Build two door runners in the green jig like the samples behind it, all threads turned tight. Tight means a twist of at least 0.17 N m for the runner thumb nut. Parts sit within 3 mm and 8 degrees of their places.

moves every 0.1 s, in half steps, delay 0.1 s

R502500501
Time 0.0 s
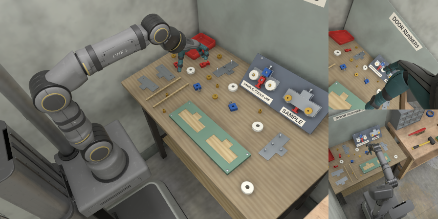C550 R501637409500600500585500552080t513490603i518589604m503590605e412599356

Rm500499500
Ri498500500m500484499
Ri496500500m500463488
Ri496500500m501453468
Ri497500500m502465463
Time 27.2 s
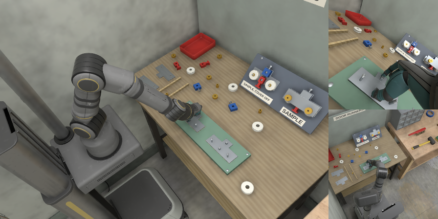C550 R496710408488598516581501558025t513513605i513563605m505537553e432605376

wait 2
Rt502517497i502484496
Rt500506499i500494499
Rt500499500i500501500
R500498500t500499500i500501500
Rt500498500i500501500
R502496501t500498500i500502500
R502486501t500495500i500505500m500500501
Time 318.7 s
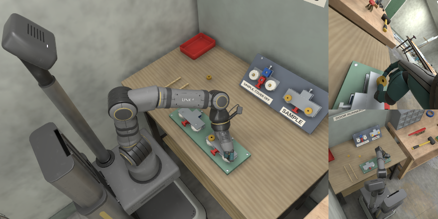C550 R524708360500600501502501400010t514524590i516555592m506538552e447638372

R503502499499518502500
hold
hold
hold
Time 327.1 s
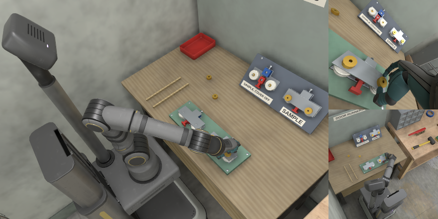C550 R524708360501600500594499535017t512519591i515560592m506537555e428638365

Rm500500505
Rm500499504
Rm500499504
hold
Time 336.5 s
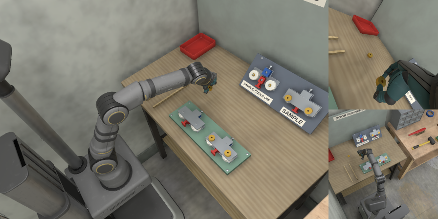C550 R515697433500600500555501584010t514523591i515554592m506537553e434645376

R438498467500396500500
R438500467502396501500
R438500465501396503500
R438500465501396503500
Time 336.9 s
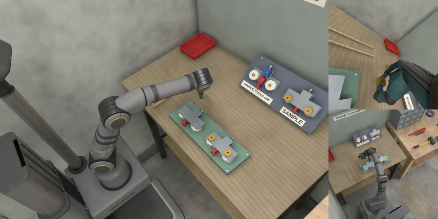C550 R505697428501600500500500600010t514523591i515554592m506538553e436645371

R438500465499396502500
R438502465499396502500
R438502465499396502500
R440502465499398502500
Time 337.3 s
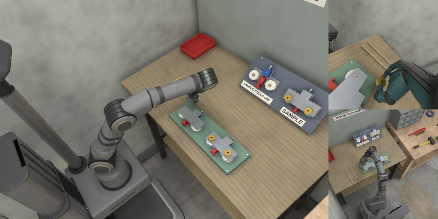C550 R495697422501600500444501583010t514523591i515554592m506538553e440648370

R443500469499404502500
R452508474499418502500
R464520481497438501500
R477532487497460501500
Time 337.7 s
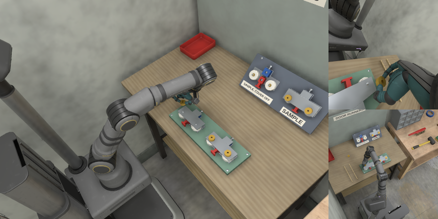C550 R486697417501600501410500544010t514523591i515554592m506538553e442649371

R488538491
R495532496
hold
hold
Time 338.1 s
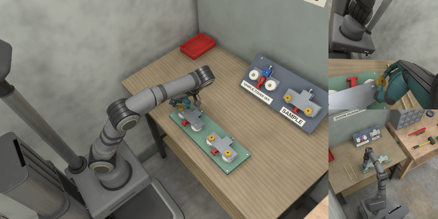C550 R484703416500600500405500532010t514523591i515554592m506538553e442649372

hold
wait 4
R503502499502498501500
R506504496
R511506493504500499500
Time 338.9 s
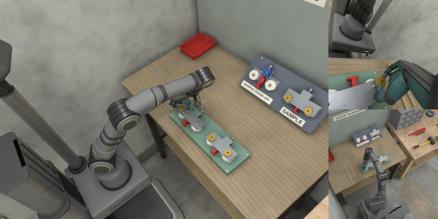C550 R484704416500600500405500532010t514523591i515554592m506538553e443649372

R511506493
R508508496
R503508499
R500510500
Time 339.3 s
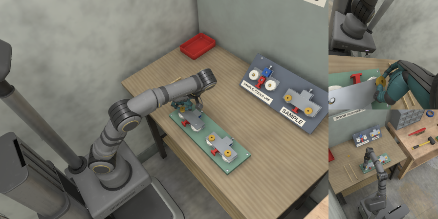C550 R485705415500600502405500532010t514523591i515554592m506538553e443650371

R500510500
R500510500
R500508500
R500500500
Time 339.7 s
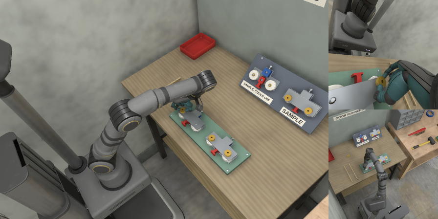C550 R485706415501600502405500532010t514523591i515554592m506538553e444650371

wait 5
R502500501500504500500
R503500499500528500500
R503500499500558500500
R503500499500596500500
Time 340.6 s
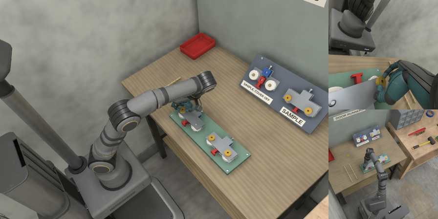C550 R485706415501600502408500539010t514523591i516554592m506538553e443649371

R504500499500624500500
R505500498500642500500
R505500498500648500500
R503500497500650500500
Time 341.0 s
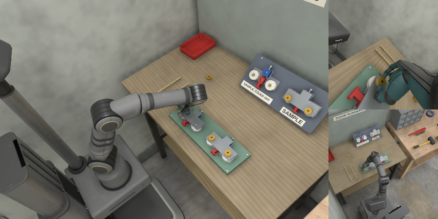C550 R486706415502600501454500589010t514523591i516554592m506538553e431643367

R504502495501652498500
R502502494501652498500
R502502494501650498500
R502502494500646500500e389508530
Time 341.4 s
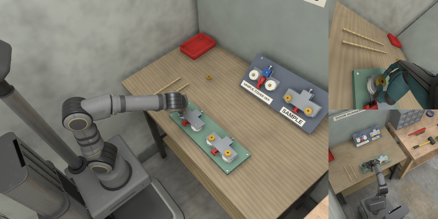C550 R486707414502600499538501593010t514523591i516554592m506538553e409638368

R501500496503640499500
R501500496501622498500
R501500498501598498500
R501502498501564498500
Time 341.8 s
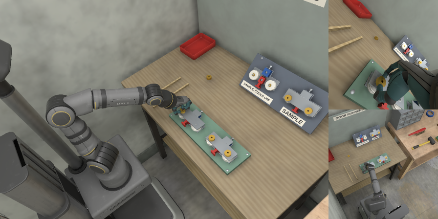C550 R486707414501600498592500540010t514523591i516554592m506538553e393640374

R503502499500534500500
hold
R503500499
hold
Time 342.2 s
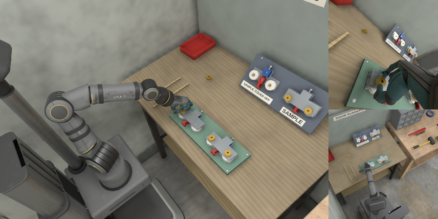C550 R486707414501600498598499520010t514523591i516554592m506538553e388642381

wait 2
Rt500504499i500494498
R500500500502500501500t500501500i500499500
Rt500499500i500501500
R499500502504500501500t500498500i500502500
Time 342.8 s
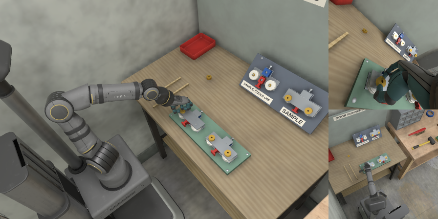C550 R486707414501600498598500520010t514522591i515554592m506538553e388642381

Rt500497500i500502500
R499500502502498501500t500497500i500502500
R500500500502494501500i500503500
R500500500500486500500m500500501
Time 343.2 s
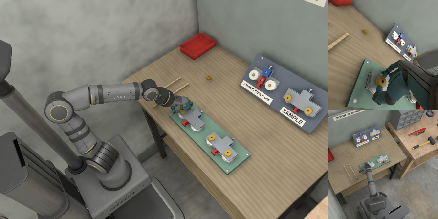C550 R485707414500600500598500520015t514520591i515557592m506538553e388642381

R502500501500458500500t500500499m500499504
R502500501500428500500i499501499m500499506
R503500499499398502500t500501500m500499506e561476431
R503502499499378502500m500500505
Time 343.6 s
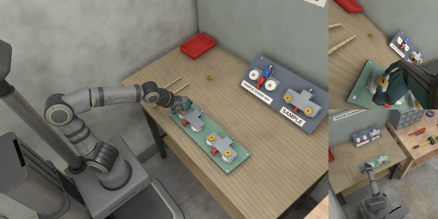C550 R485706414501600500592500539016t514519590i515559592m506536557e391640375

R504502499500364500500
R506500502503358499500
R506500502503354497500
R504500501503354499500
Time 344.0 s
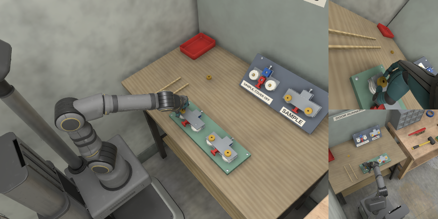C550 R485707414499600499544501590016t514519591i514559591m506536562e405637368

R503500499503354499500
R501500498500354500500
R501500498500354500500
R500500500500358500500e608552518
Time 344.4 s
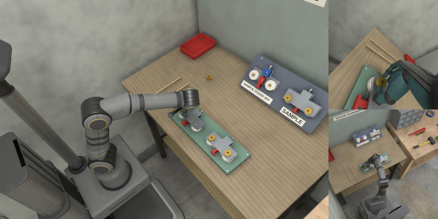C550 R486706414500600500463500593016t514519591i514559591m506536562e426641368

R500500500499378502500
R501500498499404502500
R501500498499440502500
hold
